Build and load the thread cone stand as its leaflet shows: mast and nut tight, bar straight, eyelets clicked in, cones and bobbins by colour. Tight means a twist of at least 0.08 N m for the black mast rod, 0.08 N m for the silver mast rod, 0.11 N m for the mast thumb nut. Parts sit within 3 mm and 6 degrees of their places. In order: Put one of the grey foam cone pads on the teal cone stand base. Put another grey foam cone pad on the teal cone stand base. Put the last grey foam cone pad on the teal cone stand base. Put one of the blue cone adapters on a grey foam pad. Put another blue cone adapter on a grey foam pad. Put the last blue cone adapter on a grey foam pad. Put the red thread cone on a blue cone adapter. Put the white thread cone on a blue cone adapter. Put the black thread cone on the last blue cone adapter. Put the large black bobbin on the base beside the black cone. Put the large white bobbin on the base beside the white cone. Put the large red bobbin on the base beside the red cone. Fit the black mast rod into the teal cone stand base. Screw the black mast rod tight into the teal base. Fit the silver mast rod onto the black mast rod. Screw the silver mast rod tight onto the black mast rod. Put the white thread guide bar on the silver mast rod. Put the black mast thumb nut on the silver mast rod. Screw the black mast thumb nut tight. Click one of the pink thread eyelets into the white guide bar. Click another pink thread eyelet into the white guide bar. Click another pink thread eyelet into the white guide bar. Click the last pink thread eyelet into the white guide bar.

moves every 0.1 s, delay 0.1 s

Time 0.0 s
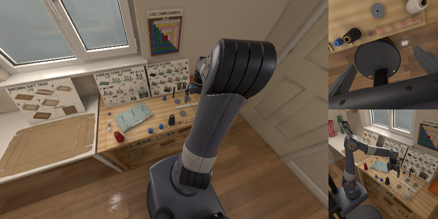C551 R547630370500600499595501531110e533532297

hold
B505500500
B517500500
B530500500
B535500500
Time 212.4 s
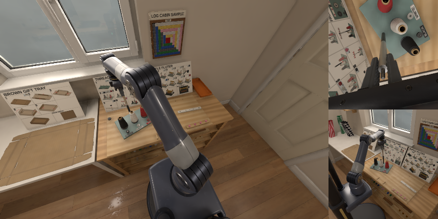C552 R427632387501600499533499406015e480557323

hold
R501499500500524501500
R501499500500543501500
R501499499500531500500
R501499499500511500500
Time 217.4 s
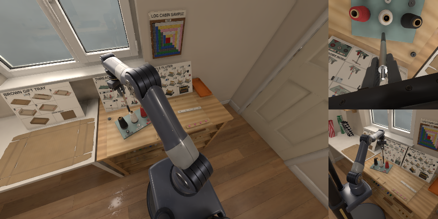C551 R428628388501600499452500412015e482552325

hold
hold
R501497500500500500510
R501497500500500500509
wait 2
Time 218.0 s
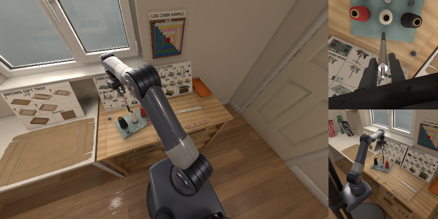C551 R428627388501600499452500412024e482553325

R501500499500491501500
R501500499500476501500
R502499499500467500500
R502499499500463500500
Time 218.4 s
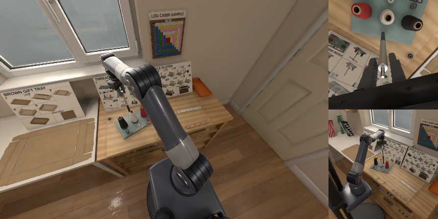C552 R427632387500600499466499406024e480557323

R501499499501463500500
R501499499501464500500
R502499499500472500500
R502499499500487500500
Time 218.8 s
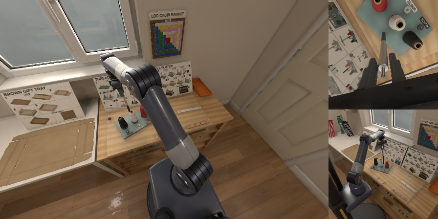C552 R427632387500600500526500404024e480557323

R501499499500496500500
R501499499
R501499500500500500483
hold
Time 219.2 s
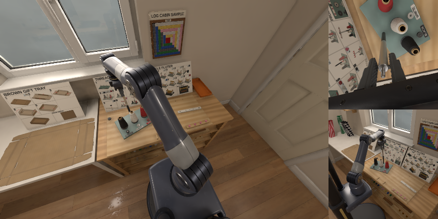C552 R427632387500600500533500406024e480557323

hold
hold
hold
hold
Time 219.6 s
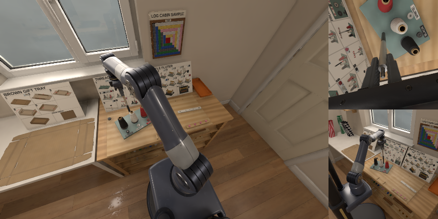C552 R427632387501600499533499406015e480557323

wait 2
R501499499500524500500
R501499499500543500500
R502499500500531500500
hold
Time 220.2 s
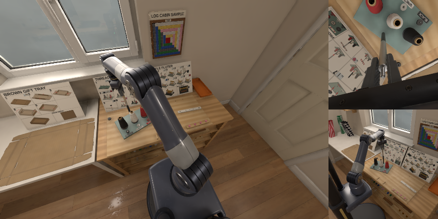C552 R427632387501600499493499400015e480557323

hold
R501499499501500500500
hold
hold
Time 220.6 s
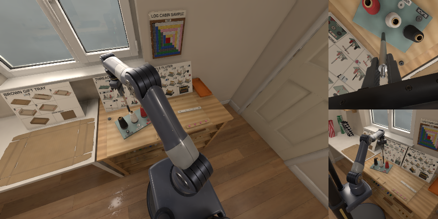C552 R427632387501600499492499400015e480557323

hold
hold
R502500500
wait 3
R501500499500523500500
R501500499500543500500
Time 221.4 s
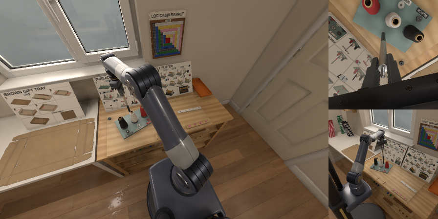C552 R427632387501600499492499400015e480557323

R502500499500531500500
R502500499500511500500
hold
hold
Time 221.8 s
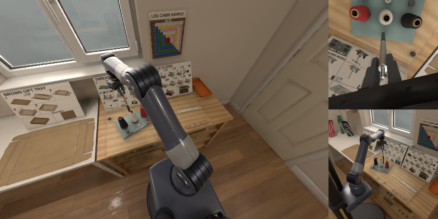C552 R427632387501600499452500412015e480557323

R501500499500500500510
R501500499500500500509
hold
hold
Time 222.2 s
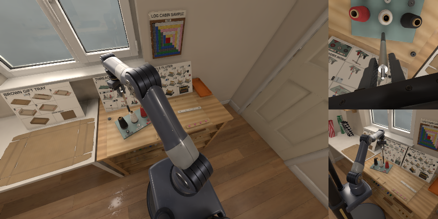C552 R427632387501600499451500413024e480557323

R502499500500496500500
R502499500500476500500
R501499499500456500500
R501498499501447500500
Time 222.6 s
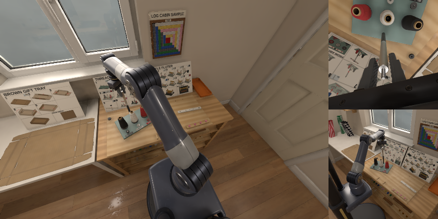C552 R427632387501600499466499406024e480557323

R501498499500449500500
R501499499500468500500
hold
hold
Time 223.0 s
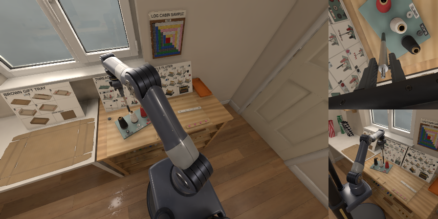C552 R427632387501600500533500405024e480557323

R502499499500500500483
hold
hold
hold
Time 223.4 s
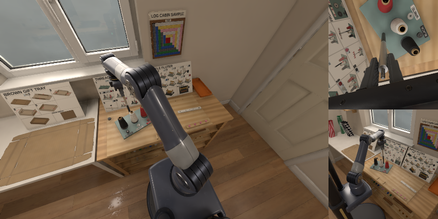C552 R427632386501600500533499406016e480557323

hold
hold
R501499500500523501500
R501499500500543501500
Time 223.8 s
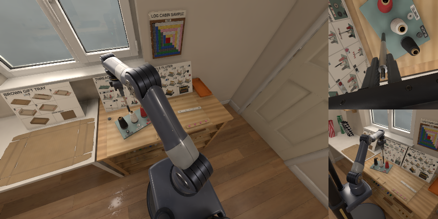C552 R427632386501600500528499404015e480557323

R501499500500531501500
hold
hold
hold
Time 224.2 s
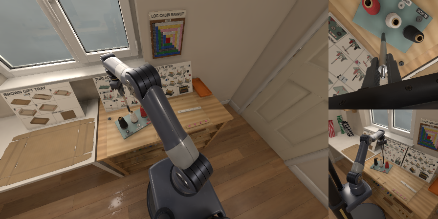C552 R427632387501600499492499400015e480557323

R501499499501524501500
R501499499501543501500
R501499500500531501500
R501499500500511500500
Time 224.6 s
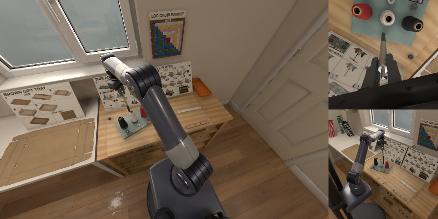C552 R427632387501600499455500410015e480557323

hold
hold
R501498499501500501510
R501498499501500501509
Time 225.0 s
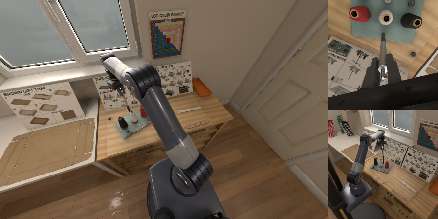C552 R427632387500600499451500413020e480557323

R501499499500500500500
hold
R502499500500496500500
R502499499500477500500
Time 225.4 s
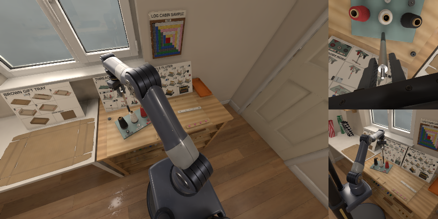C552 R427632387500600499454500411024e480557323

R501499499500456500500
R501499499500447500500
R501499499500449500500
R502499499500468500500
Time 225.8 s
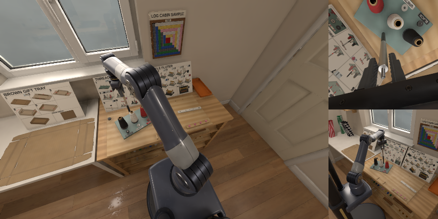C552 R427632387501600499522499403024e480557323

R502499500500488500500
hold
R501499499500500500483
hold
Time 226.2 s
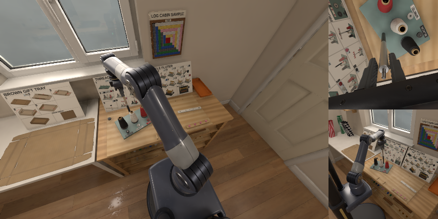C552 R427632387501600499533499406018e480557323

hold
hold
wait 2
R501499500500523501500
R501499500500543501500
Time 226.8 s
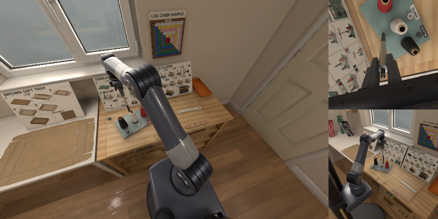C552 R427632387501600499529499404015e480557323

R501499499500532500500
hold
hold
hold
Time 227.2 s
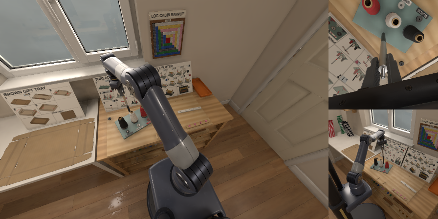C552 R427632387501600499492499400015e480557323

R501499500500524501500
R501499500500543501500
R501499499501531500500
hold
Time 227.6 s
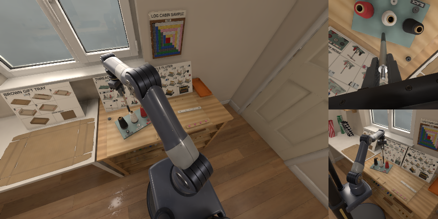C552 R427632387501600499460499408015e480557323

hold
R501499500500500501500
hold
hold
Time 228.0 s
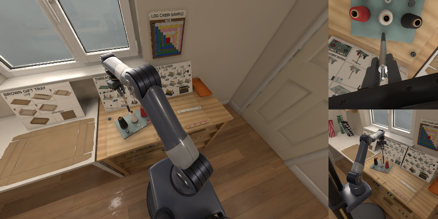C552 R427632387501600499452500413015e480557323

R501499499501500500510
R501499499501500500509
R501499500500500501500
hold
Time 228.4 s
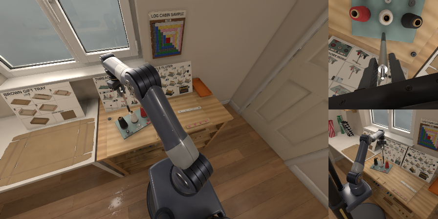C552 R427632387501600500452500413024e480557323

R502499499500496500500
R501499499500477500500
R501499499500456500500
R502499499500446500500
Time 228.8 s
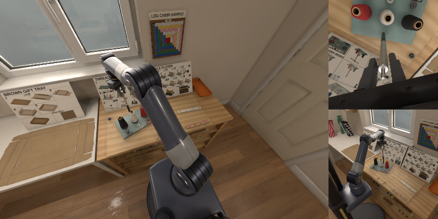C552 R427632387500600499474500403024e480557323

R502499499500450500500
R501499499500469500500
R501499500500489500500
hold
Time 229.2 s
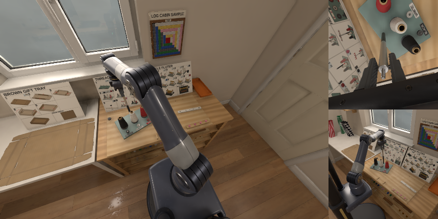C552 R427632387501600499531499405024e480557323

R501499499500500500483
hold
hold
hold
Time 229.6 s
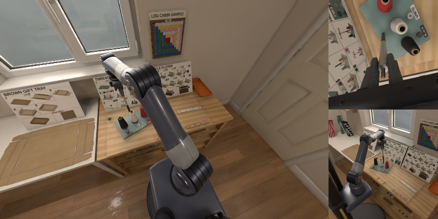C552 R427632387501600499533499406016e480557323

hold
hold
R502499500500524501500
R502499500500543501500
R501499499500531500500
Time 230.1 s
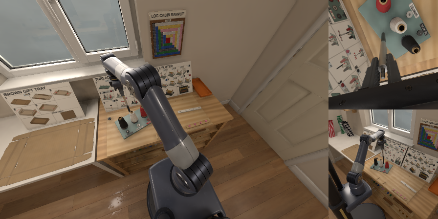C552 R427632387501600499519499402015e480557323

R501499499501511500500
hold
hold
R501499500500523500500
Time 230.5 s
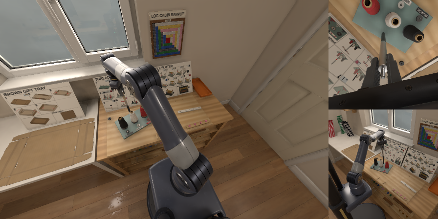C552 R427632386501600499491500400015e480557323

R501499500500543500500
R502499500500531501500
R502499499501511501500
hold
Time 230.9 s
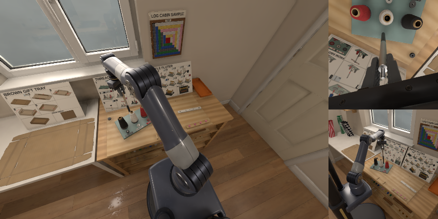C552 R427632387500600499452499412015e480557323

hold
R501499500500500500510
R501499500500500500509
hold
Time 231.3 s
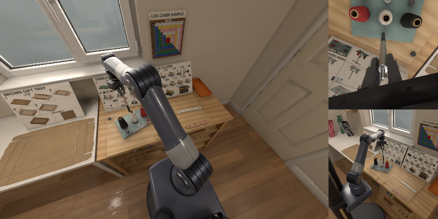C552 R427632387501600499451499413024e480557323

hold
R501498499501496500500
R501499499500479500500
R501499499500460500500
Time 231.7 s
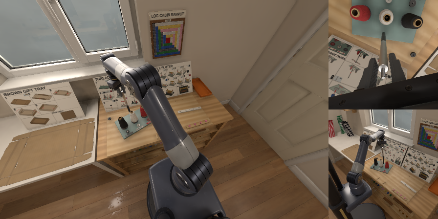C552 R427632387501600500457500410024e480557323

R502499499500452500500
R502498499500450500500
R501499499500449500500
R501499500500449500500
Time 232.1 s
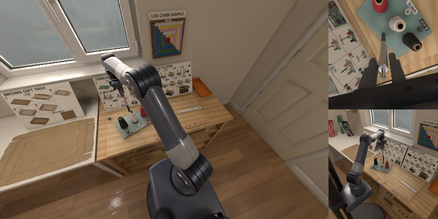C552 R427632387501600500528499404024e480557323

R501499499500450500500
R502499499500450500500
R501499499500450500500
R501499500500450500500
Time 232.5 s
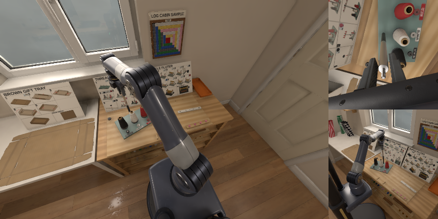C552 R427632387501600500587499450024e480557323

R501499499500450500500
R502499499500453500500
R502499499500471500500
hold
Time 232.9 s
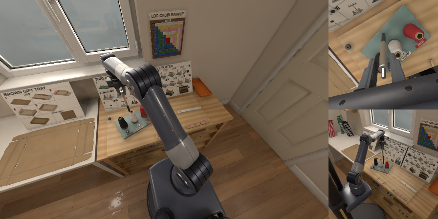C552 R427632387500600500598500520024e480557323

hold
R501499499500500500483
hold
hold
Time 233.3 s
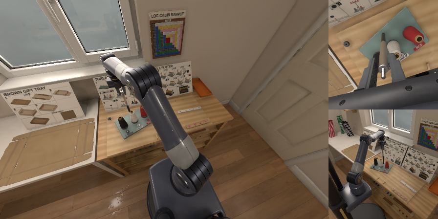C552 R427632387500600499598500521016e480557323

hold
hold
hold
R501499500500521500500
R501499500500542500500
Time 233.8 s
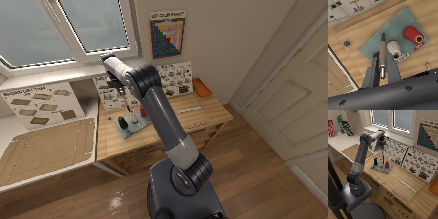C552 R427632387500600499598500521015e480557323

R501499499500549500500
R501499499500549500500
R501499499500549500500
R501499499500549501500
